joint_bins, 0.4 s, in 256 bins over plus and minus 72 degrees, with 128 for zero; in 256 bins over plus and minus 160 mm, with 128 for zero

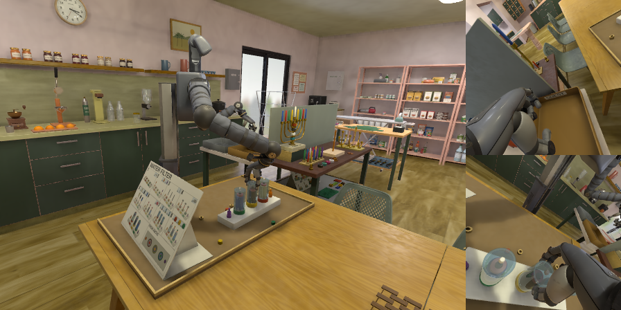R joints 1 74 -23 80 109 -86 -124, 316 -486 914, 0 0 -100, -39 92 0, 46, tips 15 16 124, 24 77 125, 6 77 125, -10 40 62, -21 39 56. L joints 4 32 12 117 51 -88 -21, 460 320 1018, 0 0 -100, -86 51 0, 28, tips 16 -17 107, 16 -77 108, 6 -44 74, -10 -40 66, -21 -39 59. Torso joints 837. Base. Camera 56 -1550 1361, 14 95 -27, 99 -14 3

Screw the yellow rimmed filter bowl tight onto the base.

85 156 133 140 185 186 141 83 128 125 129 128 130 128 128 130 128 128 128 126 128 128 127 128 128 128 128 128 128 128 75 128 128 128 128 128 128 128 128 128 128 128 128 128 128 128 128 128 128 128
